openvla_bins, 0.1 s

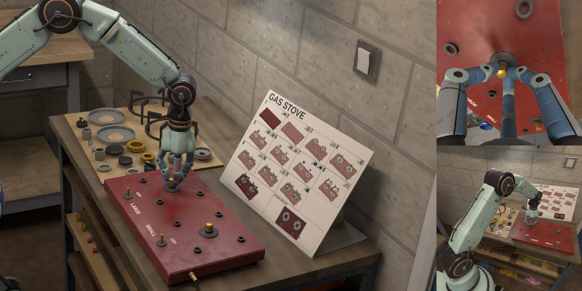R -112 90 1792, -9 91 41, 88 26 -39, 8, tips 0 -25 146, 5 2 146, -6 2 147. Base. Camera 988, 7 -89 -46

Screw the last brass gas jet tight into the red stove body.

128 128 128 126 150 139 16 128 128 128 128 128 128 128 128 128 128 128 128
